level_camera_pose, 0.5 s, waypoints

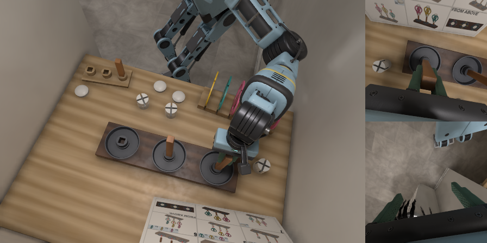R -290 435 1153, 0 100 0, 41 0 -91, 110. L 174 671 158, -5 98 -20, -97 0 25, 19. Base. Camera 834, 6 92 38, 100 -7 0
R428609538500600500541500409110 L543668289495598480403500525019 B500500500

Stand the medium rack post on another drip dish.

L543668289495598480403500525000
